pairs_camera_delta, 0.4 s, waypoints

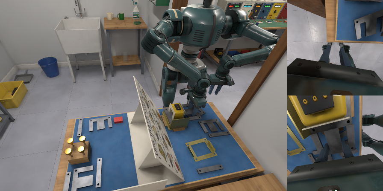R 275 85 852, -4 75 66, -20 -66 73, 40. L 436 -20 938, -4 75 66, -100 -3 -3, 30. Base. Camera 693, 4 -75 -66

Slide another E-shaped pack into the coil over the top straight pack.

R: position x=-28 y=+5 z=-4 rotation rx=-0.3 ry=+0.2 rz=-0.3 grip=-12 | L: position x=+0 y=+0 z=+0 | base forward=+0 left=+0 turn_left=+0.0
